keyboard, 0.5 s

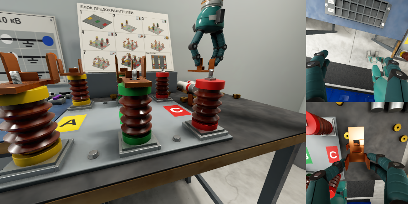R 176 -12 424, 2 100 1, 95 -2 31, 45, tips 0 -31 145, 12 32 146, -12 32 146. L -535 -154 60, 0 100 -1, 89 0 46, 126, tips 0 75 145, 12 -74 147, -12 -74 147. Base. Camera 144, 0 30 96, 100 0 0

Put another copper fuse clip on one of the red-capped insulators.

R> a96 r25 w15 e1 x14
